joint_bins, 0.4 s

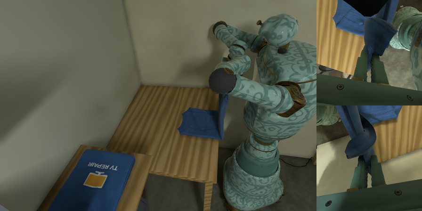R joints 109 28 -84 144 149 -130 73, 270 -136 351, 20 -21 -96, 98 -1 21, 8. L joints 125 22 -97 140 124 -86 52, 270 47 349, 21 -10 -97, -98 0 -21, 8. Torso joints 399. Base. Camera 331 951 1042, 27 -72 -64, -96 -25 -12

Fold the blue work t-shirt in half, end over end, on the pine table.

115 132 124 123 117 125 121 17 117 128 121 121 119 128 122 17 128 128 128 128
